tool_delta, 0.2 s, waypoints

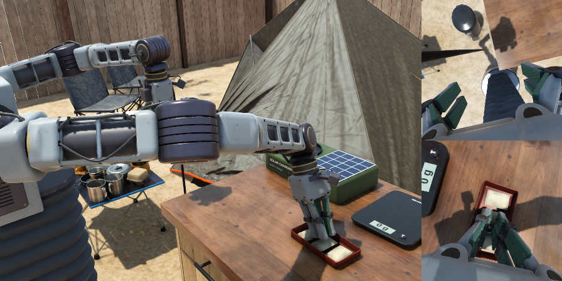R 232 610 837, 20 92 -34, -85 -1 -52, 12. L -175 423 1129, 0 100 0, 58 0 -81, 112. Camera 652, -3 39 92, 100 7 0

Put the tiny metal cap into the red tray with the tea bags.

R496500507500500500488 L499500500500500500500
